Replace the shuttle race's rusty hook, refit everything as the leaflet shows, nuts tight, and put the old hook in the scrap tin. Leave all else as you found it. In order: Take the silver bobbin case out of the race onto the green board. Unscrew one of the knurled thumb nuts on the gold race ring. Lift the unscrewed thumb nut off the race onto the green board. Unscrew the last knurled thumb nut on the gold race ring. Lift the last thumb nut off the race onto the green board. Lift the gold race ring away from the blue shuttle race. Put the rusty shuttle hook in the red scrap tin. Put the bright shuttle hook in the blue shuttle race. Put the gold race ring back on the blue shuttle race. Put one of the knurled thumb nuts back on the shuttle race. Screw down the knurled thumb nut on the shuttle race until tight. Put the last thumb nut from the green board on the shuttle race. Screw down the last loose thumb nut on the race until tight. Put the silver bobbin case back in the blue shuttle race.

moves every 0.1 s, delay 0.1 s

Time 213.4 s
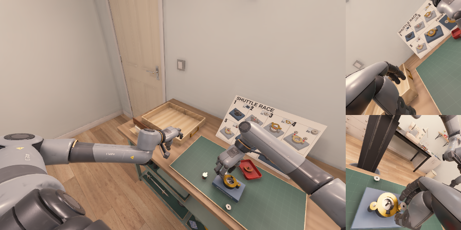C535 R558639338499600500413499450031t517523623i526570625m506570624r487540566e589578269 L501629371514594532436533430069t516496624i527411625m506411625r487460567e398570305

R500500500500467499500t500502500i500498500m500498500
R500499501500478499500t500507500i499492500m500492500
R500500501500491499500t500506500i500495500m500495500
Rt501510499i500495499m500496499r500500499
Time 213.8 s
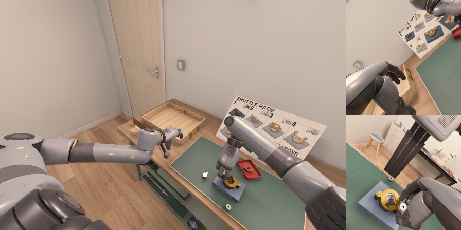C535 R558639338499600500439499421023t517527623i525565625m506566624r487540566e580576274 L501629371514594532436533430069t516496624i527411625m506411625r487460567e398570305

Rt500499500i500498500m500499500r500500501
Rt500501500i500496500m500496500
Rt499501501m500501501r500500501
Rt500502501i500501500
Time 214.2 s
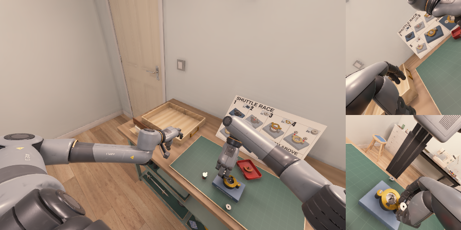C535 R558639338499600500439500421017t517530623i525562625m506563625r487540567e580576275 L501628371514594532436533430069t516496624i527411625m506411625r487460567e398570306

R501500500500507500500t500503501i500501500m500502500
R500500499500520500500t501509497i499494498m500494498r500500499e521502489
R500501499500531500500t502520492i499487496m500488495r500500497
R500500499500535500500t502517493i499489496m500490496
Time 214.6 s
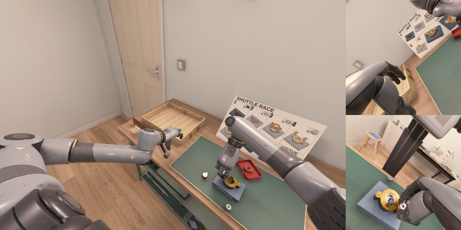C535 R558640338500600500421500439012t516534623i525561624m506562624r487540566e588577270 L501629371514594532436533430069t516496624i527411625m506411625r487460567e398570305

R500500499500535501500t503518493i499489496m500491496r500500497 L500499499
R500500500500535501500t503521492i499488496m500489496r500500497
R500500500500535501500t504526489i499486495m500487495r500500497
R500500500500535500500t505529487i499484494m500486494r500500497e526506470
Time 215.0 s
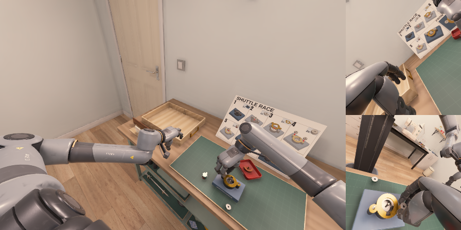C535 R558640338500600499401500487011t516534623i525560624m506561624r487541562e600582259 L501628371514594532436533430069t516496624i527411625m506411625r487460567e398570306

R500500500500535500500t505531485i499483493m500485492r500500497 Le500497501
R500500500500535500500t505529487i499484494m500486493
R500500500501535500500t504526489i499485495m500487494r500501497
R500500500501535500500t504524490i499486495m500488495
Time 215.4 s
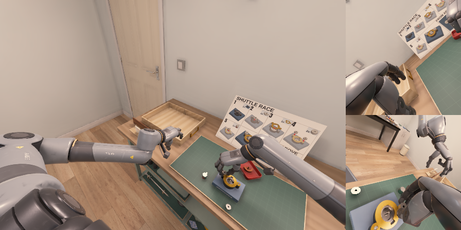C535 R558640338500600500408500538010t517534623i525560624m506561624r487541559e609584247 L501628371514594532436533430069t516496624i527411625m506411625r487460567e398569306

R500500500500535500500t503523490i499487495m500489495
R500500500500535500500t503521492i499488496m500490496r500501499
R500500500500535500500t503519493i499489496m500491496
R500500500500535500500t503518493r500501499
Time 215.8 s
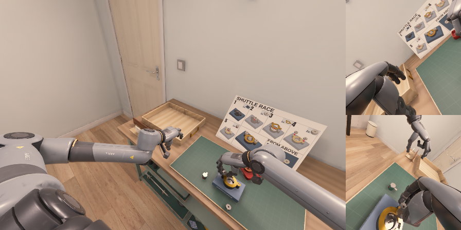C535 R558639338500600500439500579011t517534623i525560624m506562624r487542557e612586238 L501628371514594532436533430069t516496624i527411625m506411625r487460567e398569306

R500501500500534500500t502517494i499490496
R500501500500534500500
R500501500500535500500 L501500500
R500501500500536499500t503519493i499489496
